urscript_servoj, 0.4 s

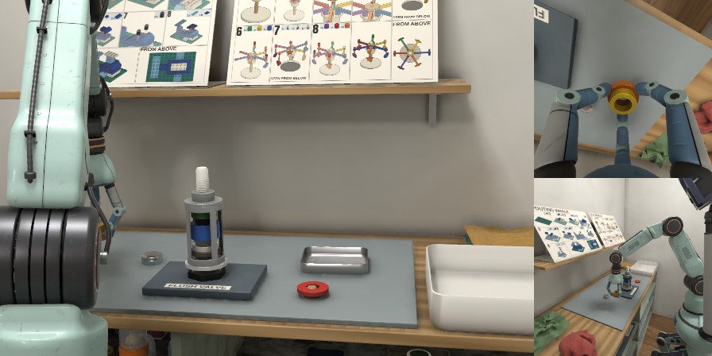R joints -27 16 101 -6 54 -57, 408 213 110, -1 0 -100, 4 100 0, 39, tips 0 -27 146, 24 14 146, -24 13 146. Torso joints 171. Base. Camera -663 -463 450, 94 29 -20, 29 -96 -3
servoj([-0.4786, 0.2771, 1.7621, -0.1066, 0.9438, -1.0004])
rq_move(186)
set_thumb([0.000, -0.027, 0.146])
set_index([0.024, 0.014, 0.146])
set_middle([-0.024, 0.013, 0.146])
set_torso([0.171])
set_base([0.000, 0.000, 0.0000])

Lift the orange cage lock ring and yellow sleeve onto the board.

servoj([-0.5326, 0.3788, 1.7711, -0.1251, 0.8350, -0.6539])
rq_move(213)
set_thumb([0.000, -0.010, 0.139])
set_index([0.003, 0.001, 0.136])
set_middle([-0.003, 0.001, 0.136])
